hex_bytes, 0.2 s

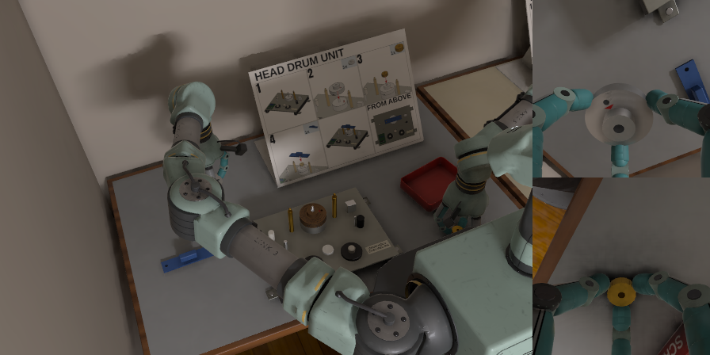R 349 1048 809, 0 100 0, -40 0 92, 26, tips 0 -21 147, 18 10 146, -18 11 147. L -215 944 904, 0 100 0, 33 0 -94, 56, tips 0 34 146, 31 -19 147, -32 -20 146. Base. Camera 1066, -6 72 69, 100 9 0

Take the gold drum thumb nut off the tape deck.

8428236BA8087FE81DB678007B07FE83A81D7FF7C682A7FF800800800800800800B53800800800800800800800800800800800800
